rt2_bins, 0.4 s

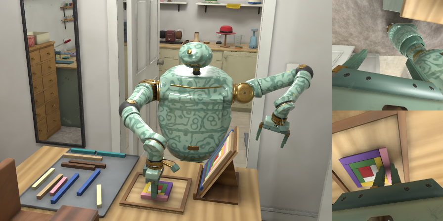R 644 -160 37, 0 -1 -100, 99 -14 0, 16. L 259 361 111, -22 -15 -96, -21 -96 19, 110. Base. Camera 1842 -63 806, -94 -5 -33, -6 100 2

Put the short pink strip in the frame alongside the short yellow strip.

0 128 129 128 128 128 128 194 128 128 128 128 128 128 0 128 128 128
